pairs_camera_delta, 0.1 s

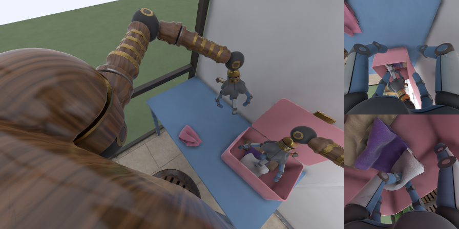R 511 287 740, -26 69 67, -75 30 -60, 6, tips 0 -10 178, 116 0 177, 3 15 179, -116 0 177. L 375 -60 761, 31 67 68, 20 -74 64, 109, tips 0 64 179, 64 0 179, 0 -64 179, -64 0 179. Base. Head 35 58. Camera 1686, 0 -53 -85

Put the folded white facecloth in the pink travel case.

R: position x=+6 y=-3 z=+6 rotation rx=+1.5 ry=+0.9 rz=-1.2 grip=-6 thumb thumb_x=+0 thumb_y=+12 thumb_z=-7 index index_x=+0 index_y=+0 index_z=+0 middle middle_x=-3 middle_y=-20 middle_z=-11 ring ring_x=+0 ring_y=+0 ring_z=+0 | L: position x=+0 y=+0 z=+0 grip=+1 thumb thumb_x=+0 thumb_y=+0 thumb_z=+0 index index_x=+0 index_y=+0 index_z=+0 middle middle_x=+0 middle_y=+0 middle_z=+0 ring ring_x=+0 ring_y=+0 ring_z=+0 | base forward=+0 left=+0 turn_left=+0.0 | head pan=-0.1 tilt=+0.0
